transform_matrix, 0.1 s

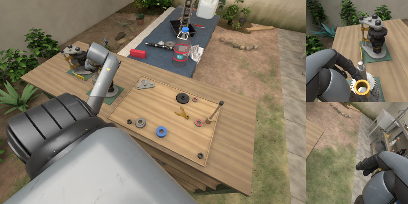R 486 -380 332, 0 0 -100, 100 0 0, 96, tips 17 -13 122, 29 106 123, 6 107 125, -18 107 121. L 338 677 222, 42 17 -89, 52 -85 8, 11, tips 17 -27 123, 25 -66 124, 6 -45 63, -14 -43 56. Base. Head 43 54. Camera 104 50 721, 43 40 -81, 68 -73 0
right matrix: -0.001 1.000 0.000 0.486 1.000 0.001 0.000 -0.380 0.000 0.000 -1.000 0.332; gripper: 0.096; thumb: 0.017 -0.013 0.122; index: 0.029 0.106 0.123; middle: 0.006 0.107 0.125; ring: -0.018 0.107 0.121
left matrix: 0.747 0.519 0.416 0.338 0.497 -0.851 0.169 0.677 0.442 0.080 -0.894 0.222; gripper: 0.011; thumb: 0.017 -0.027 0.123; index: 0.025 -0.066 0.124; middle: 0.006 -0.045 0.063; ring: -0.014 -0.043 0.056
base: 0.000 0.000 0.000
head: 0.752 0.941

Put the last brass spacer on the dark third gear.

right matrix: -0.001 1.000 0.000 0.486 1.000 0.001 0.000 -0.380 0.000 0.000 -1.000 0.331
left matrix: 0.746 0.519 0.417 0.337 0.498 -0.851 0.169 0.676 0.442 0.081 -0.893 0.208; gripper: 0.000; thumb: 0.021 -0.046 0.118; index: 0.024 -0.048 0.118; ring: -0.013 -0.043 0.056
